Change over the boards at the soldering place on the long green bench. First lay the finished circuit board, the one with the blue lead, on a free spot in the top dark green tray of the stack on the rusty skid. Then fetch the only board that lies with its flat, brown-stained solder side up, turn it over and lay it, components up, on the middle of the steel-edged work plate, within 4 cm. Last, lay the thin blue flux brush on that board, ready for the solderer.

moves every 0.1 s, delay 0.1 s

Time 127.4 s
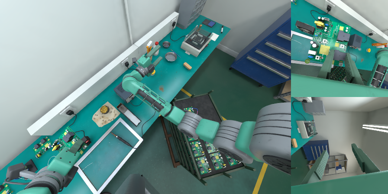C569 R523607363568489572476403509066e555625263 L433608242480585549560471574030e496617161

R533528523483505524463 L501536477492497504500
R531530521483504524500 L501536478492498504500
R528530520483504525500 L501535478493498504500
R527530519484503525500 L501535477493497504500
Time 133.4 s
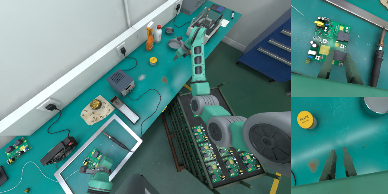C569 R553656390480595523575500566020e570621284 L431672214464590524555500584030e519623132

L500500500499500500515
hold
hold
hold
hold
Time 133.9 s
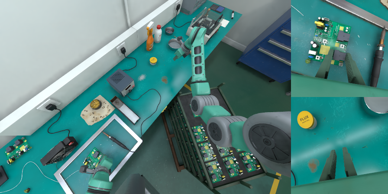C569 R553656390480595523575500566020e570621284 L431672214464591523555500584039e519623132

hold
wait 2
L500493500
L500484499
L498470497
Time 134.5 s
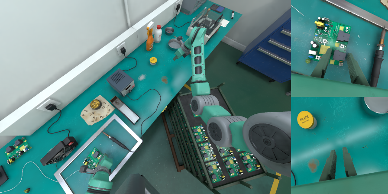C569 R553656390480595523575500566020e570621284 L431672214464591523555500584045e519623132

L494461493500499500540
L485456482500496500540
L475460470500494500540
L467469459500492500540
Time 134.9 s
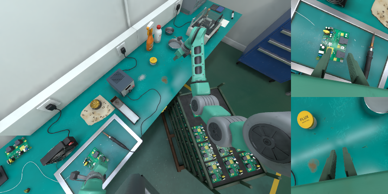C569 R553656390480595523575500566020e570621284 L429657211464590522553500585045e519622134

L463478454500491500540
L461482451500490500540
L460482451500490500540
L460482451499491500540
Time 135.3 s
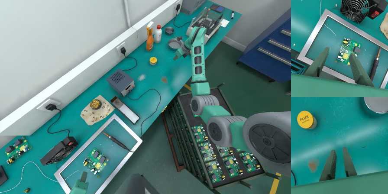C569 R553656390480595523575500566020e570621284 L415647194462590519543500590064e520623145

L460483451499491500500
L464484455499491500500
L469486461499492500500
L477490472499494501500
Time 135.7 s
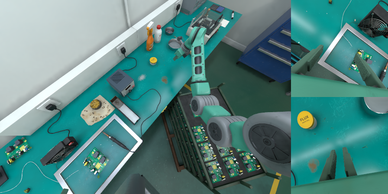C569 R553656390480595523575500566020e570621284 L400640175460591514532499595100e510624155

L485494481
L492497490500498500500
hold
hold
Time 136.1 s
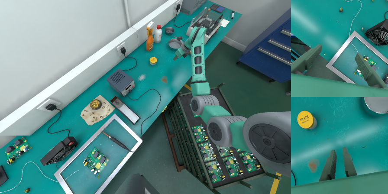C569 R553656390480595523575500566020e570621284 L393637166459591511527500596104e503625157

hold
hold
hold
hold
B502494500
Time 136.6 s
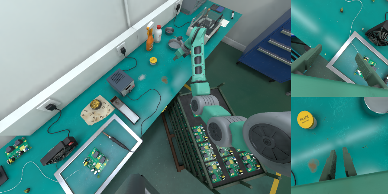C569 R553656390480595523575500566020e570621284 L393637166459591511526500597104e502625157

B505485500
B509473500
B513462500
B517453500
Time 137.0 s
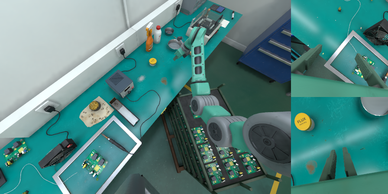C568 R558654391480595523575500566020e576619288 L397634168459591511526500596104e508622161

B519445499
B521440499
L501500501 B522437500
B522436500
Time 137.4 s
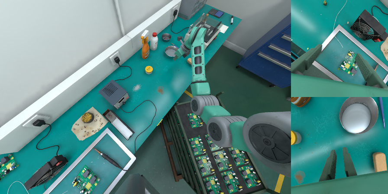C569 R557656397480595523575500566020e576620295 L397636174459591511526500596104e507623168

B521437500
B521439500
B519446500
B517452499
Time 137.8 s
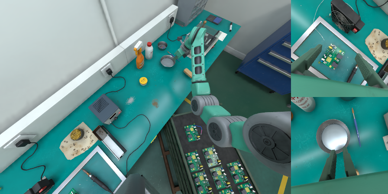C568 R554659390480595523575500566020e572624287 L393640168459591511527500596104e503627160

B513461499
B510470500
B506481500
B503492500
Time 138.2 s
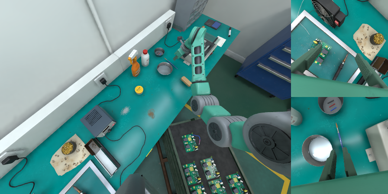C568 R558655395480595523576500565020e574620290 L395636173459591512527500596104e505623163

hold
hold
hold
hold
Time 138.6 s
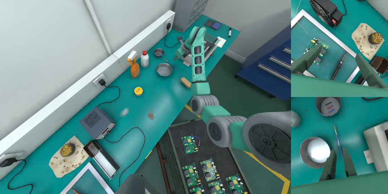C569 R558653390480595523576500565020e574618284 L394633170459591512528500596104e503621158

hold
hold
hold
R498507502
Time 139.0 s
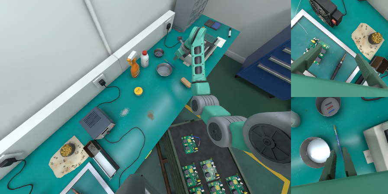C569 R558653390480595523576500565020e574618284 L394633170459591512528500596104e503621158

R495515504500499500500
R493525504
R492528504500498500500
R495528503
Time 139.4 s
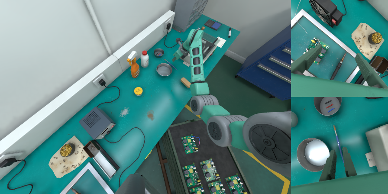C569 R557658392480595523575500566020e573618285 L394633170459591512528500596104e503621158

R497525502
R500522501
R500519500
R500511500
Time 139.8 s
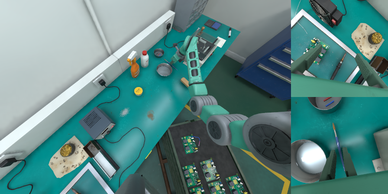C569 R555667392480595523575500567020e573619284 L394633170459591512528500596104e503621158

R500504500
hold
hold
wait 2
R500500499
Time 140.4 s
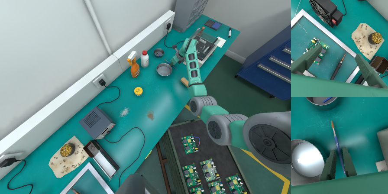C569 R555671392480595523575500567020e573620284 L394633170459591512528500596104e503621158

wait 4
R499502499
R499505499
R499506499
R500506500
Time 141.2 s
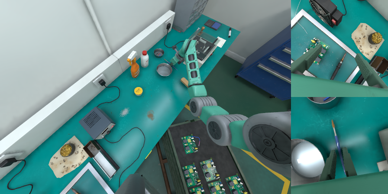C569 R555672392480595523575500567020e573620283 L394633170459591512528500596104e503621158

R500506500
R500506500
R500500500
hold
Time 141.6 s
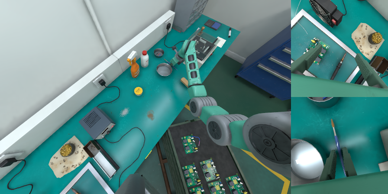C569 R555673392480595523575500567020e573620283 L394633170459591512528500596104e503621158

hold
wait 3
R500501499500500501480
R500502499
hold
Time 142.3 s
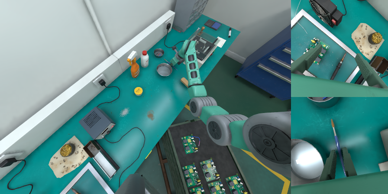C569 R555673392479595523575500567020e573620283 L394633170459591512528500596104e503621158

hold
hold
hold
hold
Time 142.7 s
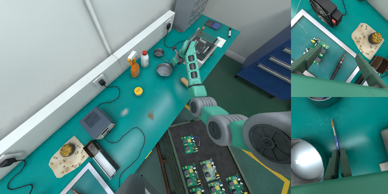C569 R555674392479595523575500567008e573620283 L394633170459591512528500596104e503621158

hold
hold
hold
R500493500
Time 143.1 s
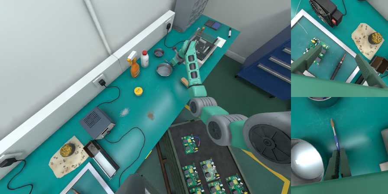C569 R555674392479595523575501567007e573620283 L394633170459591512528500596104e503621158

R500484500
R500470501
R500460499
R500449493
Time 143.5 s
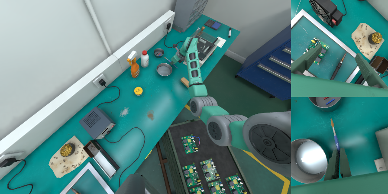C569 R555666392479595523575500567007e573620283 L394633170459591512528500596104e503621158

R500445485
R499450471
R499457460
R499465457
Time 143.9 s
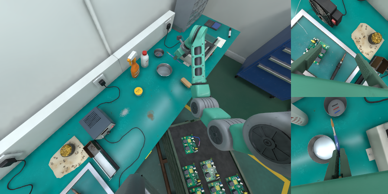C569 R555646384479595524575500566007e573618282 L394633170459591512528500596104e503621158

R499470461
R500478471
R500485480
R500493489
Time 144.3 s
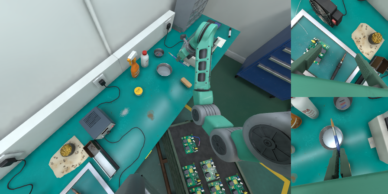C569 R555635371479595524575500566007e573619273 L394633170459591512528500596104e503621158

hold
hold
hold
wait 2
B498505500
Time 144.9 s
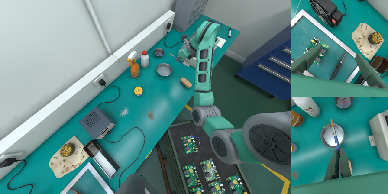C569 R554634369479595523575501567007e573619272 L394633170459591512528500596104e503621158

B496515500
B493526500
B490536501
B487545501
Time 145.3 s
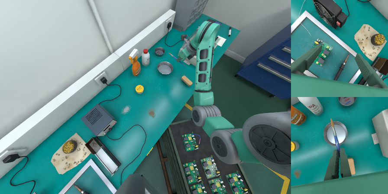C569 R555635367479595523574501567007e575620272 L396635167459591511527500596104e506622158

B485553501
B484559501
B483563501
B482565501
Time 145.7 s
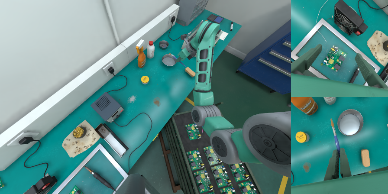C569 R554636365479595523574501567007e575622272 L395636166459591511527500596104e505624158

B481566501
B482565501
B483563501
B484558501
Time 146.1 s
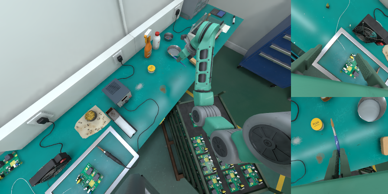C568 R554636372478595522573501568007e575622275 L398636169459591511525500597104e507623161

B485551501
B488542501
B490534501
B493524500
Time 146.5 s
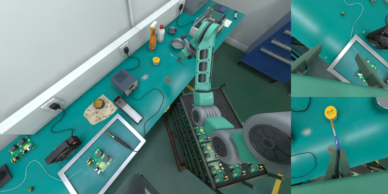C568 R554636369479595522574501568007e575621274 L397635168459591511527500596104e507623160

B496514500
hold
hold
hold
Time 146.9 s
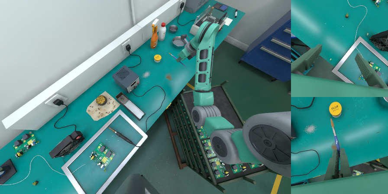C569 R556639366479595523574501568007e576624270 L398638165459591511527500596104e507626156

hold
hold
hold
hold
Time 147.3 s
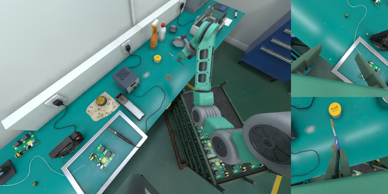C569 R556639366479595523574501568007e576624269 L398638165459591511527500596104e507626155

R495500494
R489500485
R479501473
R472501463500499500500
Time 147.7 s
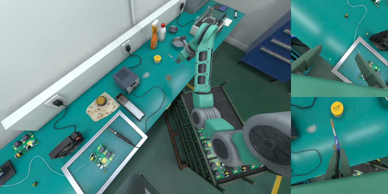C569 R554636367478595523573500568007e577622270 L401636167459591511526500597104e510623158

R465501455
R461501449
R458501446499499500500
R458501446499498500500
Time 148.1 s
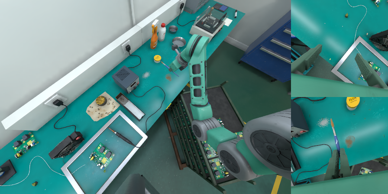C569 R539639345479595523573500568007e575627254 L398638165459591511527500596104e507626155

R458501446
R458502446
R458502446499499501500
R458501447499498501500
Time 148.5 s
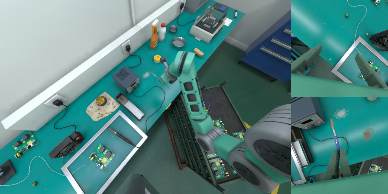C569 R525639326479595523572500569007e579629242 L398638165459591511527500596104e507626155

R458501447
R458501447
R458502446499499500500
R458501446499498500500
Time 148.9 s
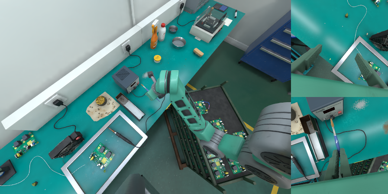C569 R506639302478595522571500570007e584629239 L398638165459591511527500596104e507626155

R457501446
R457501446
R458501446499499501500
R458501446
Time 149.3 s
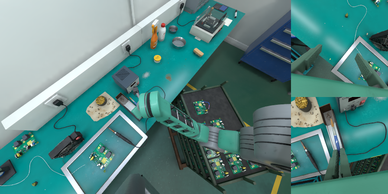C569 R490640281478595522570500571007e581630243 L398638166459591511527500596104e507626155

R457501446500498500500
R456501446
R456501446
R457501446499499501500
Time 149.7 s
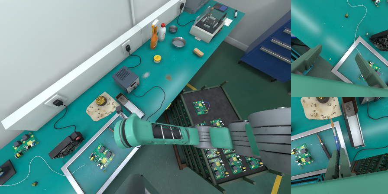C569 R474640260478595522569499573007e570629245 L398638165459591511527500596104e507626155

R458502446499498501500
R458504446
R459511448
R460518450
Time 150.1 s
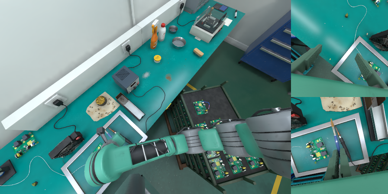C569 R458642239477595521568500574007e556627241 L398638165459591511527500596104e507626155

R466525457499499501500
R471529464
R476534471
R479537475500499500500
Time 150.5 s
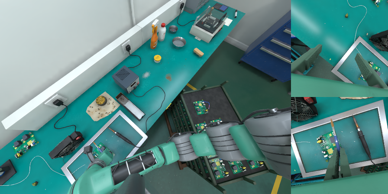C569 R445652223477595521567500574007e545626235 L398638166459591511527500596104e507626155

R483539480
R486540483
R490534488
R493525493
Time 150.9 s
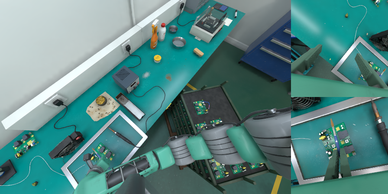C569 R439667214477595521567500575007e541625232 L398638165459591511527500596104e507626155

R495513497
R498505500
hold
hold
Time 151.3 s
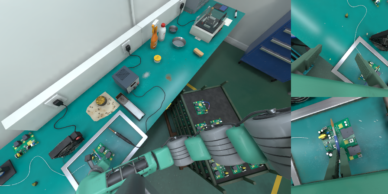C569 R437671213477595521567500575007e540625231 L398638165459591511527500596104e507626155

hold
hold
R500500500
hold
R500500501
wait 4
R500502499
R501504499
R501506499
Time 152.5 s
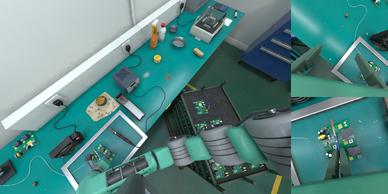C569 R437672213477595521567500575007e541625231 L398638165459591511527500596104e507626155

R501506499
R500506500
R500505500
R500506500
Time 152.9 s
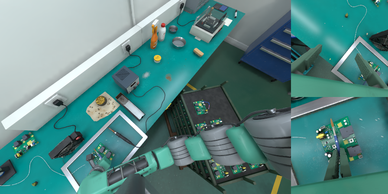C569 R438674213477595521567500575007e541626231 L398638165459591511527500596104e507626155

R500506500
R500506500
R500505500
R500505500
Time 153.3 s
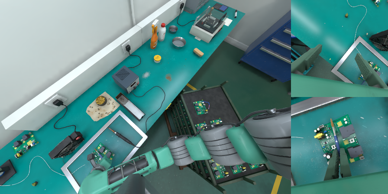C569 R438676213477595521567500575007e541626231 L398638165459591511527500596104e507626155

R500500500
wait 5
R501500500500500500511
hold
hold
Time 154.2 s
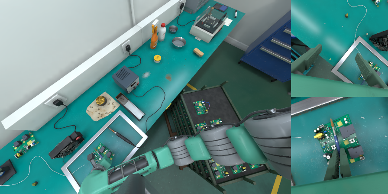C569 R438676213477595521567500575007e541626231 L398638165459591511527500596104e507626155

hold
hold
hold
hold
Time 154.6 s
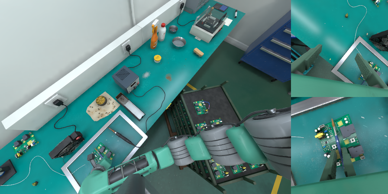C569 R438676213476595520567501575018e541626231 L398638165459591511527500596104e507626155

hold
R501494501
R501485501500500500540
R503469502500500500540
R507458502500500500540
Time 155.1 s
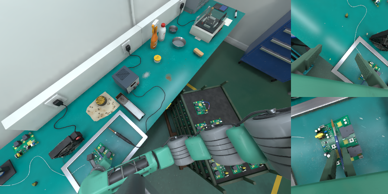C569 R438673213476595521566500575018e541626231 L398638166459591511527500596104e507626155

R514447503500500500540
R521445504500500500540
R523447504500500500540
R521454504500500499540
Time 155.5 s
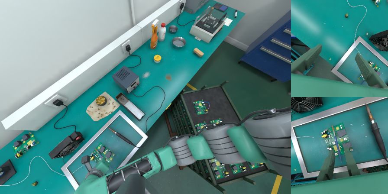C569 R444655216476595520566501575028e545622235 L401636167459591511526500597104e510623158

R516465503500500499540
R510476502500500499540
R506488501500500499540
R502495500500501500536
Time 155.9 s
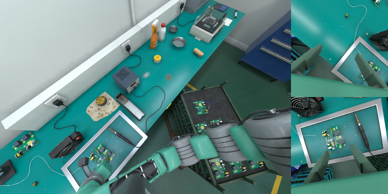C569 R449640216476595520566501575068e544623232 L398638165459591511527500596104e507626155

hold
R500500500
hold
hold
